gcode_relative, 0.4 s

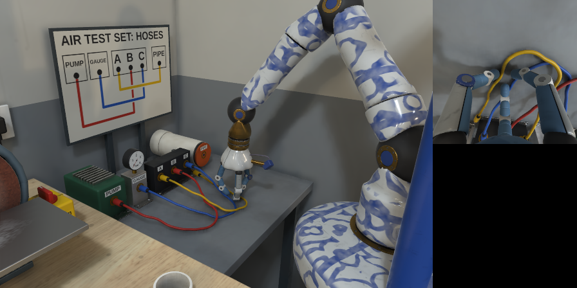R 470 111 15, 7 2 -100, -12 99 1, 25, tips 0 -20 146, 18 10 146, -18 11 147. Base. Camera -264 607 506, 80 -48 -36, -51 -86 1

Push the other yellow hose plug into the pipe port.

G91 G1 X0.0 Y0.0 Z0.0 A0.0 B0.0 C0.0 S11.8
M100 (thumb) 0.0 3.7 0.0
M100 (index) -1.8 -1.5 0.3
M100 (middle) 3.8 -2.7 0.1
